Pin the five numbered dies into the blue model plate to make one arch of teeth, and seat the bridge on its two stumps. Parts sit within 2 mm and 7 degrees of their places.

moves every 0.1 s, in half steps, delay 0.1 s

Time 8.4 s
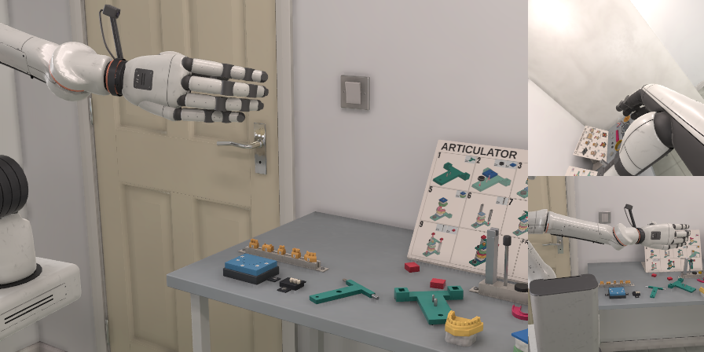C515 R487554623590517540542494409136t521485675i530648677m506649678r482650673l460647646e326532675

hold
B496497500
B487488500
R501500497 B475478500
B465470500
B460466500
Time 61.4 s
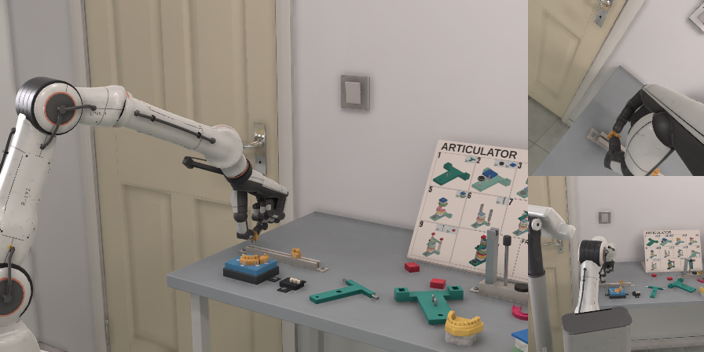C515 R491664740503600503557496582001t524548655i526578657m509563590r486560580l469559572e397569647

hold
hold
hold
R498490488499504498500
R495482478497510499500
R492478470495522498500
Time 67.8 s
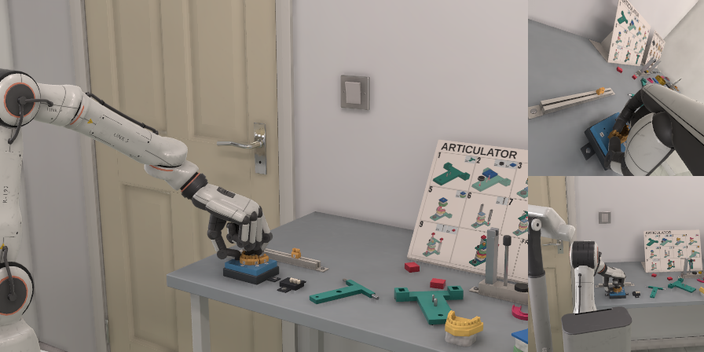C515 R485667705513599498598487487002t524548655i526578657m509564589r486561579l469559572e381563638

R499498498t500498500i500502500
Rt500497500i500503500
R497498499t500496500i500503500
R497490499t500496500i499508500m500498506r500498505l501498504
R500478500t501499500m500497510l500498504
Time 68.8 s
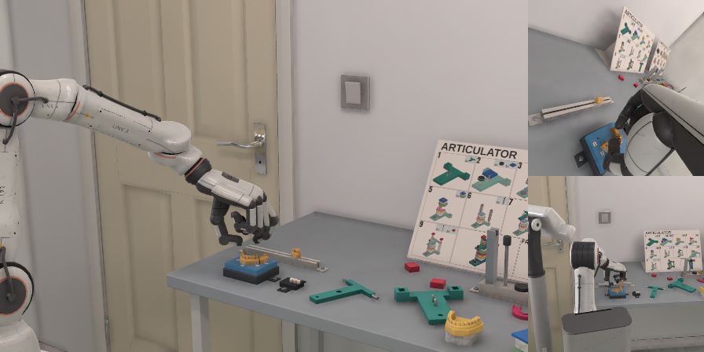C515 R488659707512599499599488498008t524546655i525589657m509562604r486557590l469557581e379563635

R537496514499462503500m500500501r500500503l501500502
R537498514502462503500l501500502
R537498514502464503500m500500501
R537498514501464502500l500499501
R536500515501464502500
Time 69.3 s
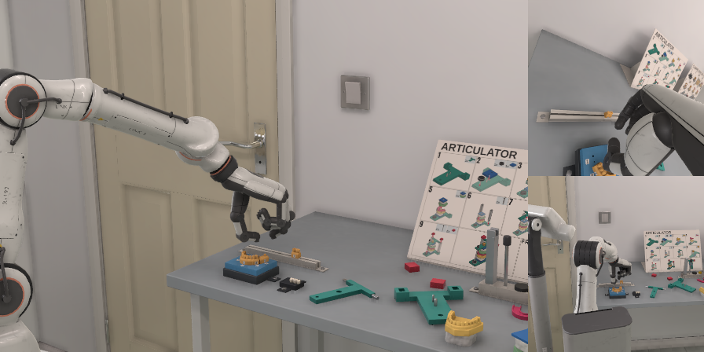C515 R498658711508600501594493532008t525546655i525588657m509561605r486557594l470556584e384563637

R535500513501466502500
R535498513501468502500
R535502513501466502500
R535506513502464503500
R533516514502464503500
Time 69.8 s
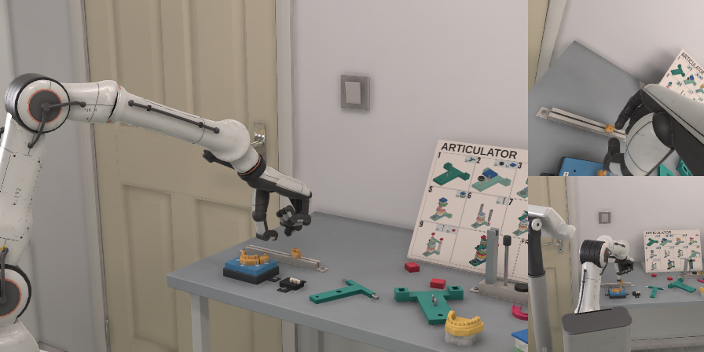C515 R507659715505600501579495561008t525546655i525588657m509561605r486557594l469555584e394566640

R530522513504464503500
R524528510503472501500
R518528508503486501500
R509520504
hold
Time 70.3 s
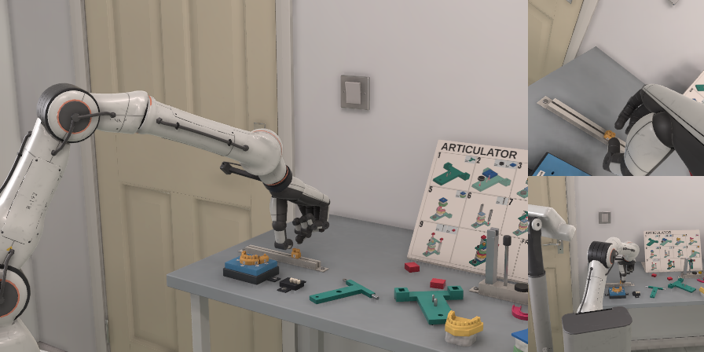C515 R514665719502600502563497578008t525546655i525588657m509561605r486557594l469555584e407572644

hold
hold
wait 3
R497496499
hold
hold
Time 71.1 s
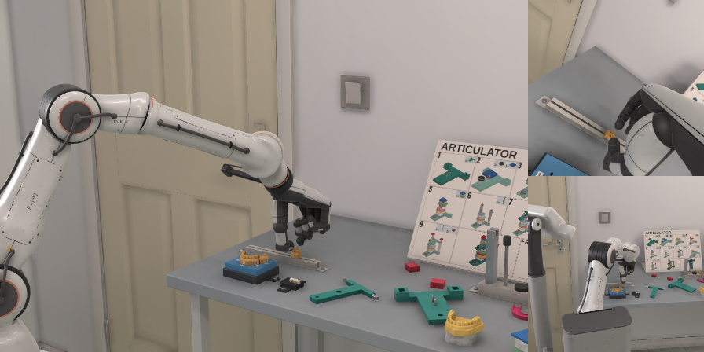C515 R514665719503600503563496578008t525546655i525588657m509561605r486557594l469555584e407572644

hold
R503500505
R506504510
R505512509
R501518502
R499518498
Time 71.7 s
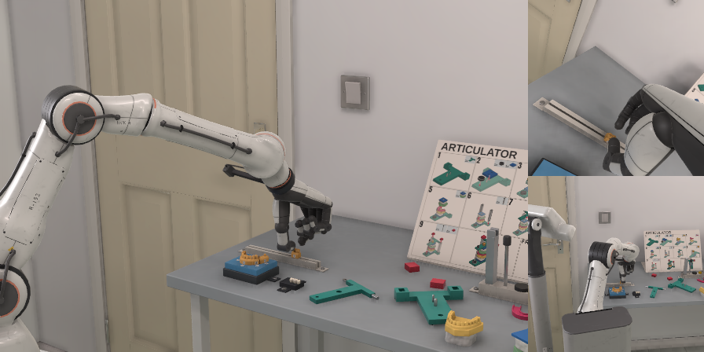C515 R516667720503600503563496578008t525546655i525588657m509561605r486557594l469555584e409573645

R499516498
R499510498
hold
hold
hold
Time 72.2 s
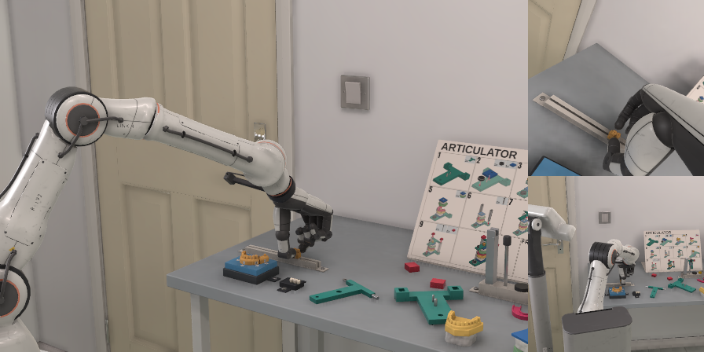C515 R516671720503600503563496578008t525546655i525588657m509561605r486557594l469555584e410574646

Rt500505500i501495500
hold
Ri501495500
Rt500503500i500495500
Ri500495500
Rt500503500i500494500
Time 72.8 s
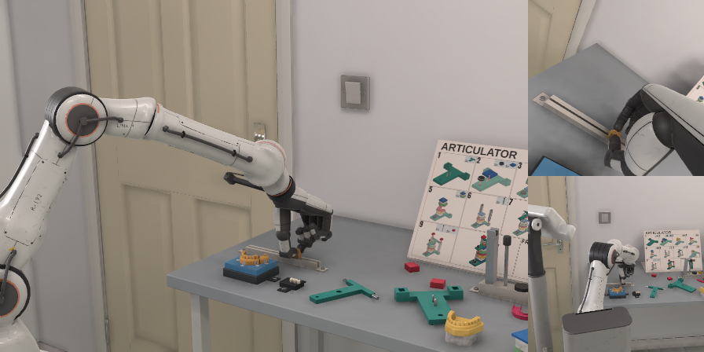C515 R516670720503600503563496578000t524551655i526581657m509561605r486557594l469555584e410574646

Rt500500499i500498499
Rt501502498i501496497m500500498r500500498l501500499
Rt500505497i501495496m500500495r500500496l501501496
Rr500500496
Rt500506497i501494497m500500495r500500496l501501496
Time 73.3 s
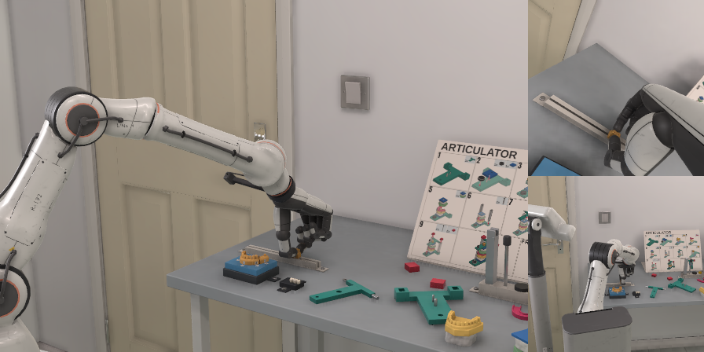C515 R516671720503600503563496578000t525550655i526580657m509562601r486557591l470556581e410574646

Rm500500496r500500496l501501497
Rm500500496r500500496l501501497
Rm500500496r499501496l500501497
Rm500500496r499501496l500500497
R499494498m500500496r500501496l500501497
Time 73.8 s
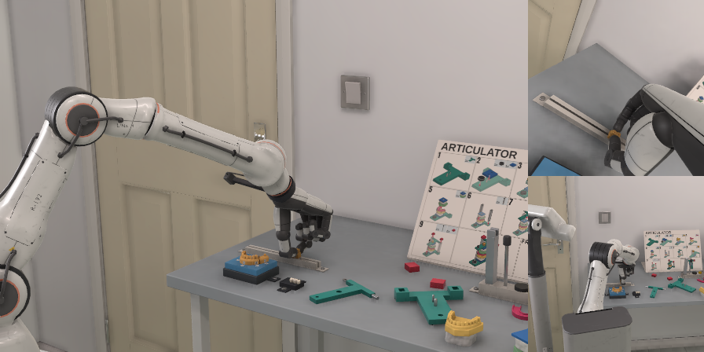C515 R516671720503600503563496578000t524550655i526580657m509562595r486558585l470558576e410574646

R499488498m500501496r500501496l500501497
R497480499
R497476499m500502498r499502498l500501499
R498472501
R499470498
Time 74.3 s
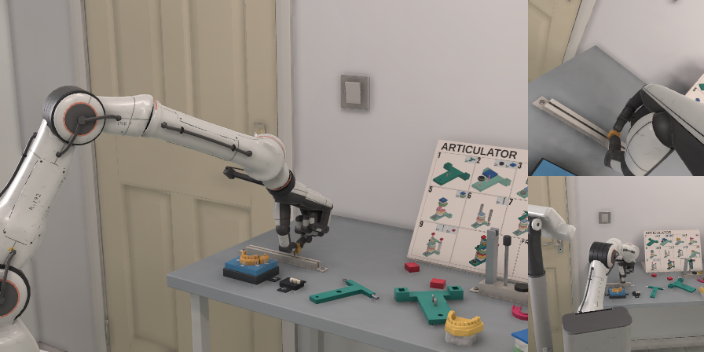C515 R516667720503600503563496578000t524550655i526580657m509563589r486559580l469559573e409573645

R497474499r500502499
hold
R499496498498498501500
R499500498
R499498498500500500500
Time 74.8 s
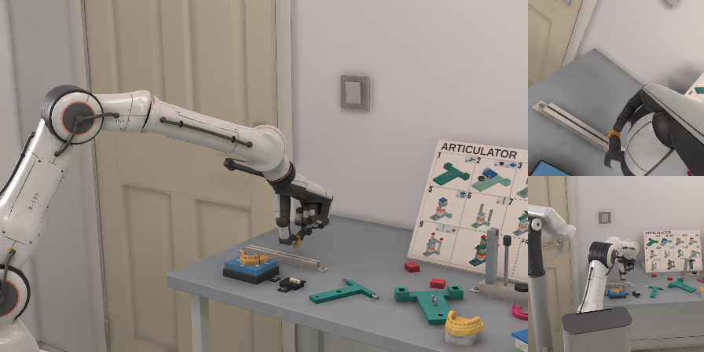C515 R516663720502600502562497578000t524550655i526580657m509564589r486561579l469560573e408573645

R492494498500504500500
R484486495499512498500
R476482493496520497500
R473482492495530498500
R474484494493536499500
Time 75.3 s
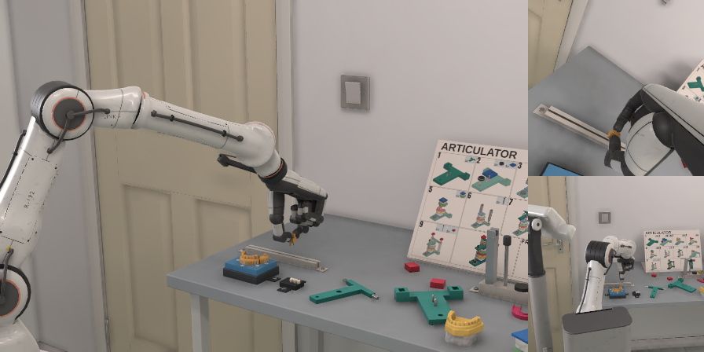C515 R512661719503600501571497571000t524550655i526580657m509564589r486561579l469560573e404571644

R476486493493538499500
R476488493493538499500
R474490494493538499500
R474492494492536498500
R475494491492536498500
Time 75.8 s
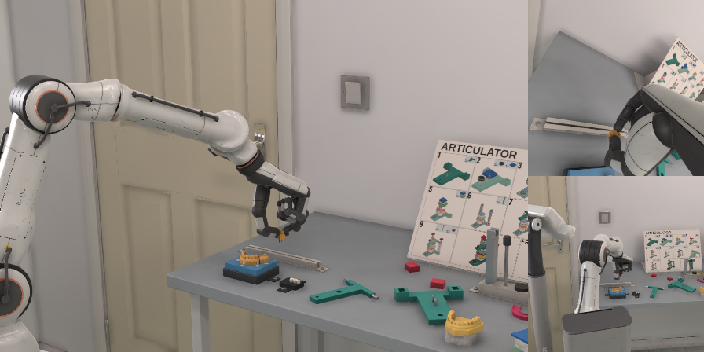C515 R506658717502600495591500542000t524550655i526580657m509564589r486561579l469560573e396567644

R475494491492538498500
R475496491493538499500
R473498492493538499500
R475500491491538500500
R475500491491538500500
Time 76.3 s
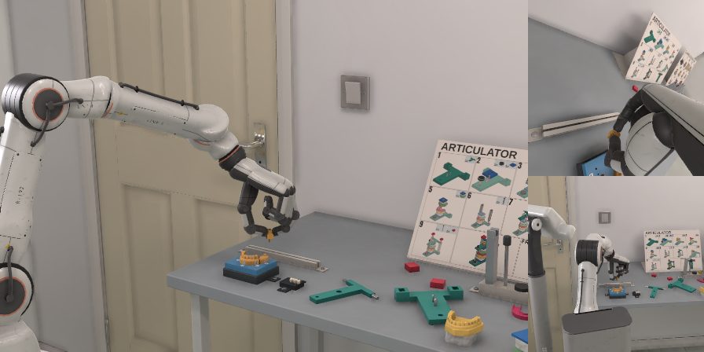C515 R499657715501600490600500508000t524550655i526580657m509564589r486561579l469560573e392567646

R474500494493536499500
R473498492493536499500
R475498491491538500500
R475500491491538500500
R475504491491538500500
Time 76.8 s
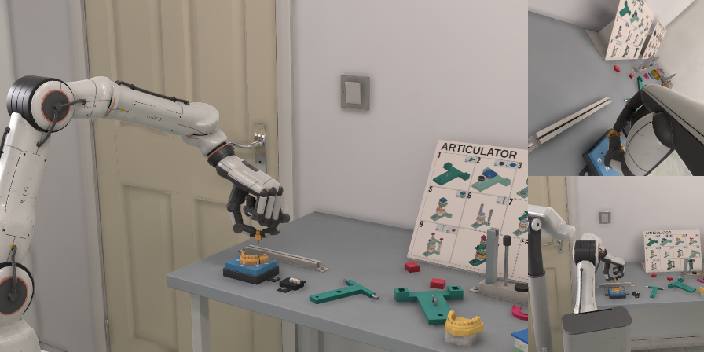C515 R492657712498599485596498473000t524550655i526580657m509564589r486561579l469560573e393568651

R475508491492536502500
R475514491494536501500
R480520493494528501500
R489524497497514502500
R496520497
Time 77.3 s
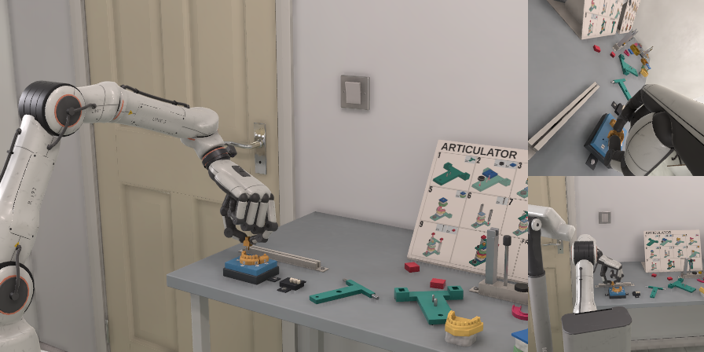C515 R487661710493598482584496446000t524550655i526580657m509564589r486561579l469560573e396572658

R498510497
R498502497498500501500
hold
hold
R497500499498502497500
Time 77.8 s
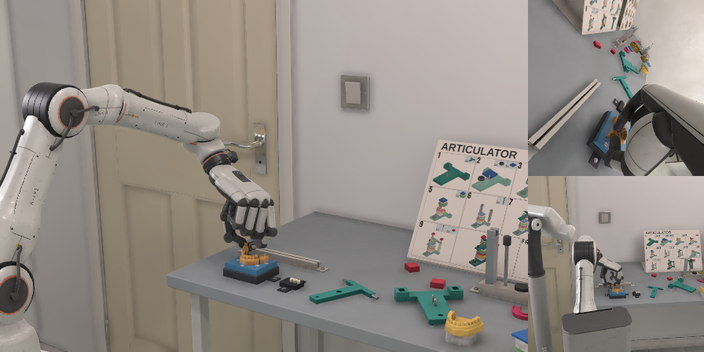C515 R486663710492598481584496445000t524550655i526580657m509564589r486561579l469560573e397573659

R496504497497502495500
R499504498498502497500
hold
R498498501
R494498501
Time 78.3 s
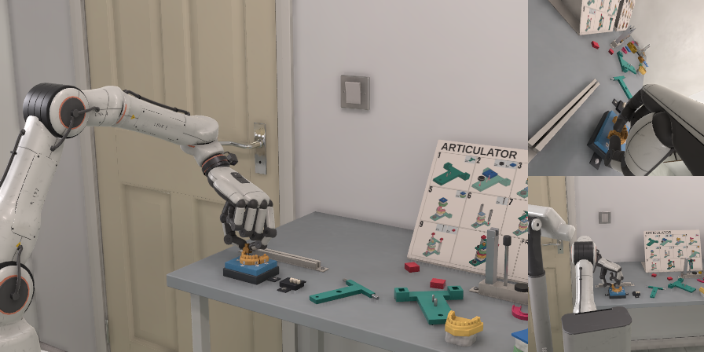C515 R486664710494598480583493444000t524550655i526580657m509564589r486561579l469560573e397573660

R498498501
R504498500
R502500499
R497500502
R498500501
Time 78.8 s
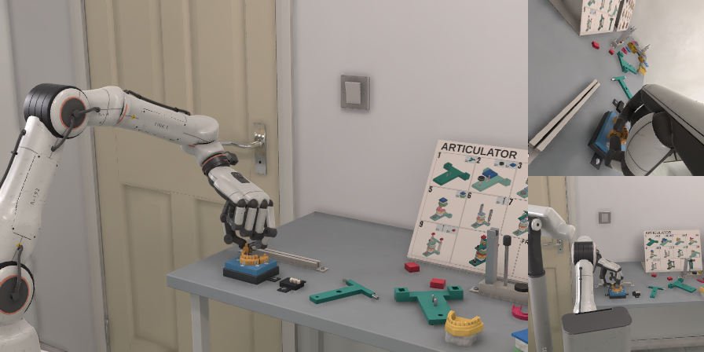C515 R486664711494598480583493444000t524550654i526580657m509564589r486561579l469560573e398574661

R502500499502500499500
R499504494507500496500
R495506491512500493500
R495504491510500494500
hold
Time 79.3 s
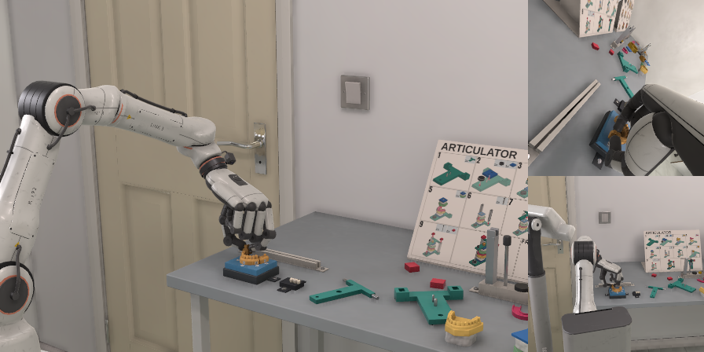C515 R486665710497599485583494444000t524550654i526580657m509564589r486561579l469560573e396572658

hold
hold
hold
hold
R501498497
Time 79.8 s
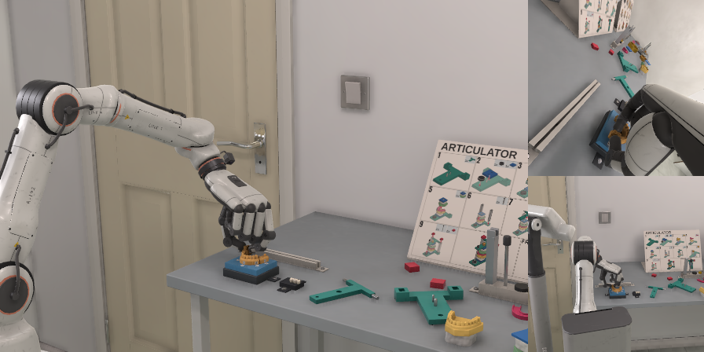C515 R486665710498599486583494444000t524550654i526580657m509564589r486561579l469560573e395571657

hold
hold
hold
R498500497504500491500
R495504496507500484500
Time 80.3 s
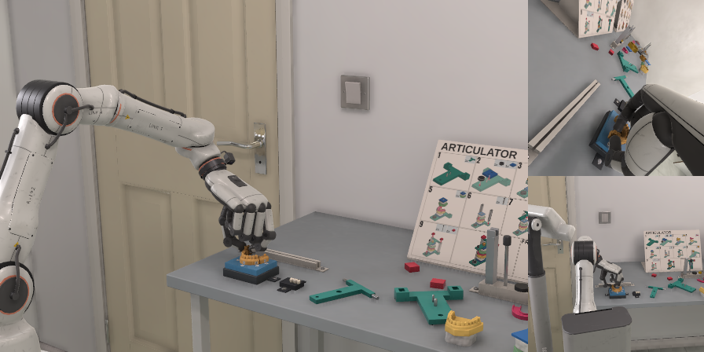C515 R486665710498599487582494444000t523550654i526580657m509564589r486561579l469560573e395571657

R494506494510498481500t502506498
R496506493510498481500
R497506495505500488500
R501510497
R502512499
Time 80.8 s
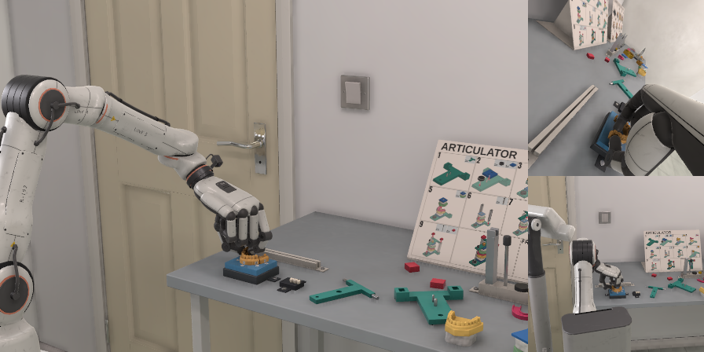C515 R486667710512599493581486444001t524550654i526580657m509564589r486561579l469560573e390568653

R501510497500500500500
hold
hold
R501506497505500502500t502507498i501493497
R500506496508500502500t503509497i502491495
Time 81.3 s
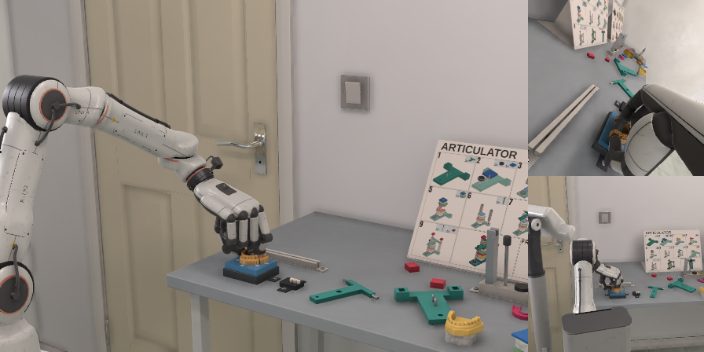C515 R486668710513599494582486444001t524550654i526580657m509564589r486561579l469560573e390568653

R502506499493502508500t503510497
R503506501482502512500
R502508499495500503500
R500508496512498493500
R501508497502500499500
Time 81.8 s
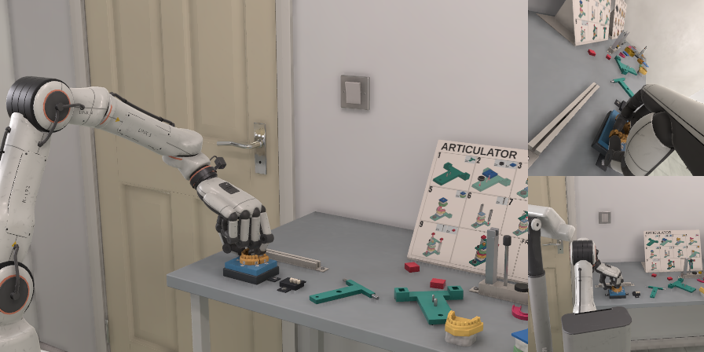C515 R486668710510599493582488444001t524550654i526580657m509564589r486561579l469560573e392569654

R503510501485502510500
R503510501490502508500
R499512498503500498500
hold
R501512497502500499500
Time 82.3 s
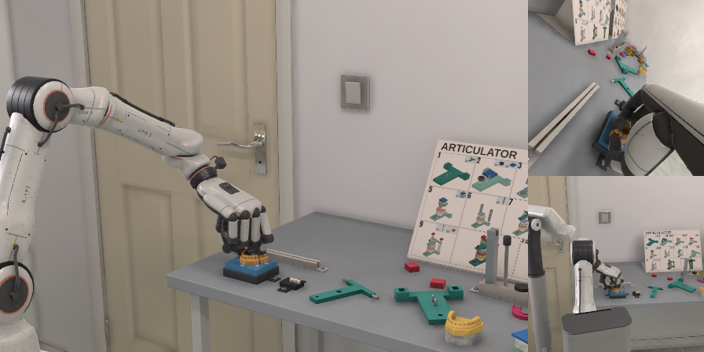C515 R486668710509599492582488444001t524550654i526580656m509564589r486561579l469560573e392569654

hold
hold
R501504497t502507498i501493497
R501498497t501502499i500497499
R499498498t500499500i500501500
Rt500498500i500502500
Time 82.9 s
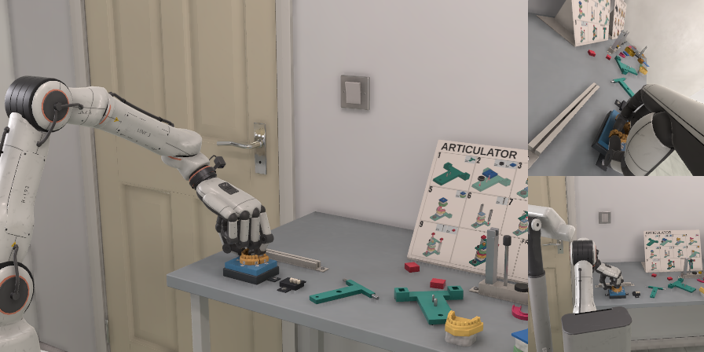C515 R486668710509599493582488444001t524550655i526580657m509564589r486561579l469560573e391569654

R498500501t500498500i500503500
R498498501t500497500i500503500
R497488499t500497500i500504500
R499478498t500498500i499504500m500499503r500499502l500499502
R503464496500496500500m500499508r500498506l501497504
